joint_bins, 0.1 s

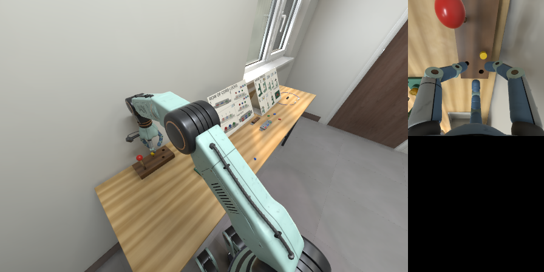R joints -9 38 59 -2 71 29, 607 92 113, 1 0 -100, 94 -33 1, 38, tips 0 -27 146, 24 13 147, -24 13 146. Torso joints 143. Base. Head -35 42. Camera 52 162 640, 60 -43 -67, -58 -82 0

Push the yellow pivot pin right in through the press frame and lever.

127 132 124 128 127 115 69 128 128 128 128 128 128 128 128 128 128 128 128 128 128 128
